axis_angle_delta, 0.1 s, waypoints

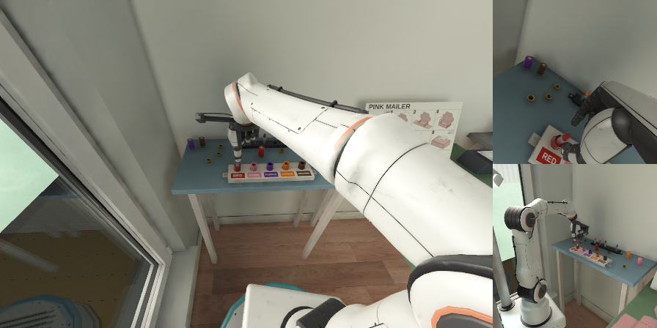R 528 267 102, -2 2 -100, 98 17 -1, 21, tips 21 37 177, 22 97 178, 9 62 105, -14 57 93, -30 55 84. Base. Camera 23 168 515, 73 10 -67, 13 -99 0

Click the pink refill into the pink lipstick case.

position: 1.2 -0.3 2.3; rotation: -0.35 -0.94 0.00 0.7; gripper: 2.0; thumb: 0.0 0.1 0.0; index: -0.1 0.0 0.0; middle: 0.0 0.0 0.0; ring: 0.0 0.0 0.0; little: 0.0 0.0 0.0
base: 0.0 0.0 0.0
